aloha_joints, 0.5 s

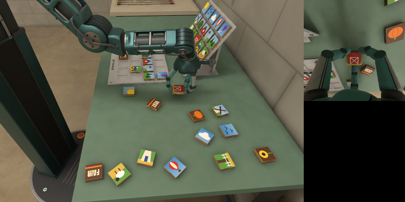R joints -11 33 63 36 -77 114, 570 159 870, 1 0 -100, -27 -96 0, 44, tips 0 -20 152, 18 10 153, -44 25 153. Torso joints 745. Base. Camera 604 -464 1378, -19 70 -69, 96 27 1
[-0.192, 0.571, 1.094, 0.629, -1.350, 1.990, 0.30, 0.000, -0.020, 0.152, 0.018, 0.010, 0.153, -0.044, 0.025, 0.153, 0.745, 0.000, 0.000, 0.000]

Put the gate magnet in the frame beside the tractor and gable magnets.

[-0.395, 0.318, 1.558, 0.523, -1.380, 2.244, 0.20, 0.000, -0.018, 0.152, 0.016, 0.009, 0.153, -0.037, 0.021, 0.153, 0.745, 0.000, 0.000, 0.000]
